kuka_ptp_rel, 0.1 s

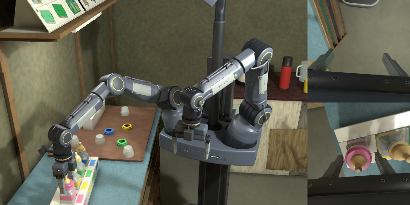R joints 23 56 6 47 -26 72 -114, 608 -440 130, 0 -1 -100, -98 -20 1, 72. L joints -36 34 -6 89 -15 69 38, 445 15 279, 0 0 -100, 0 100 0, 110. Torso joints 563. Base. Camera 1516 304 988, -84 -34 -41, -37 93 -1

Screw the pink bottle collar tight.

; hold
